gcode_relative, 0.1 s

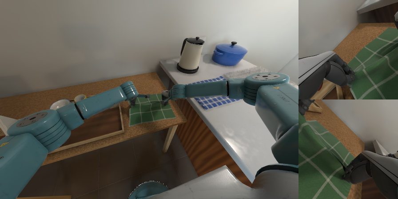R 572 -267 17, 0 0 -100, 100 -4 0, 0, tips 15 36 125, 20 51 126, 4 49 127. L 599 -54 65, 0 0 -100, -100 4 0, 0, tips 16 -35 124, 22 -46 124, 5 -44 124. Base. Head -18 47. Camera 165 -24 550, 65 -21 -73, -30 -95 0

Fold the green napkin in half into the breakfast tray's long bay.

T1 G91 G1 X0.5 Y-1.0 Z6.5 A0.0 B0.0 C-0.5 S0.0
T2 G91 G1 X0.2 Y0.9 Z0.0 A0.0 B0.0 C-0.5 S0.0
